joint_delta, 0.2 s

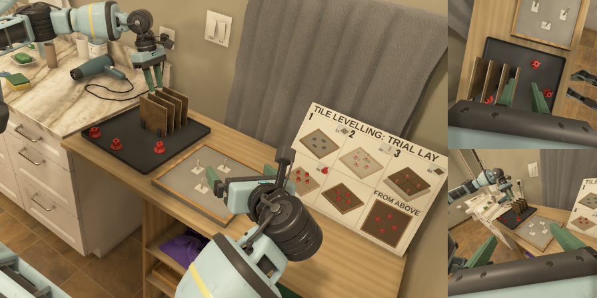R joints 69 52 -14 86 -60 84 -50, 541 -314 324, 23 92 -31, 97 -26 -4, 110. L joints 115 47 -85 78 -80 81 -33, 608 287 207, 14 -28 -95, -90 -44 0, 30. Torso joints 443. Base. Camera 202 -719 752, 47 66 -59, 85 -50 13

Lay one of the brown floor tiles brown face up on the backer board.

R504501500499501502502500 L496529476493507487459500 T498 B500500500
